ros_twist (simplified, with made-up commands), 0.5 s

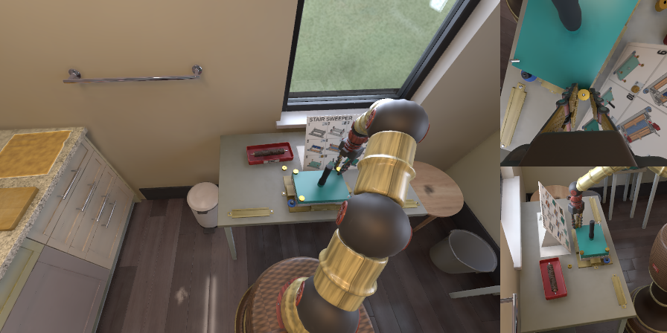R 538 -437 97, 0 0 -100, 96 29 0, 23. Base. Camera 50 166 951, 58 -16 -80, -27 -96 0

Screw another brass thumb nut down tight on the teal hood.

twist: {linear: {x: -0.001, y: -0.002, z: -0.001}, angular: {x: 0.00, y: 0.00, z: -2.08}}
gripper: {position: 0.017}
cmd_vel: {linear: {x: 0.000, y: 0.000}, angular: {z: 0.000}}
